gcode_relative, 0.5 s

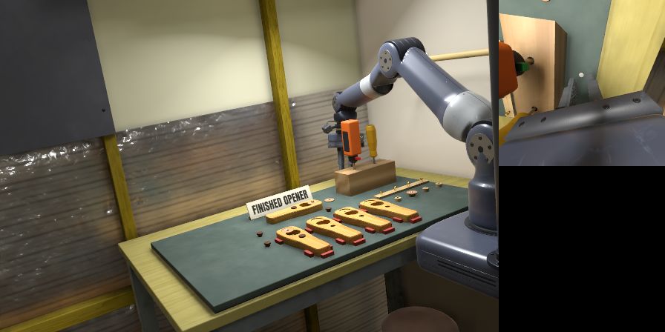R 661 -52 71, -8 18 -98, 91 42 0, 22. Base. Camera -534 847 437, 89 -41 -20, -44 -88 -15

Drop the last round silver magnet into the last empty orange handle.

G91 G1 X-3.4 Y-1.2 Z-9.7 A0.2 B0.3 C-1.2 S21.7
